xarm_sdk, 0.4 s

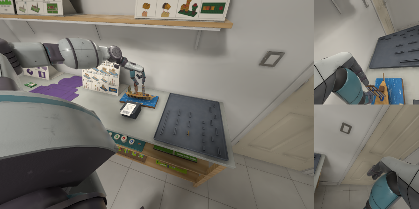R 647 -246 497, 0 0 -100, 100 0 0, 119, tips 21 -14 152, 30 130 154, 6 130 155. L 551 667 202, 8 -6 -99, -91 41 -10, 9, tips 21 -37 154, 23 -79 155, 9 -54 93. Base. Head 48 44. Camera 174 61 639, 49 53 -69, 74 -68 0
right.set_servo_cartesian([647.3, -246.3, 496.6, 180.0, -0.2, 90.1])
right.set_gripper_position(850)
right.move_thumb(21.3, -13.6, 151.9)
right.move_index(30.0, 129.6, 153.6)
right.move_middle(5.7, 130.3, 154.5)
left.set_servo_cartesian([550.6, 666.5, 202.5, -174.2, -1.1, -114.5])
left.set_gripper_position(64)
left.move_thumb(21.3, -37.3, 153.5)
left.move_index(23.2, -79.0, 155.4)
left.move_middle(8.8, -54.3, 93.0)
base.move(0.0, 0.0, 0.0)
head.move(47.5, 44.0)

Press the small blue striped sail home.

right.set_servo_cartesian([648.1, -246.2, 496.2, 180.0, -0.1, 90.1])
left.set_servo_cartesian([545.9, 667.3, 191.8, -173.1, -1.0, -111.5])
left.move_thumb(21.4, -36.9, 153.0)
left.move_index(22.9, -78.9, 155.3)
left.move_middle(8.8, -54.3, 93.1)
base.move(0.2, 0.1, 0.0)
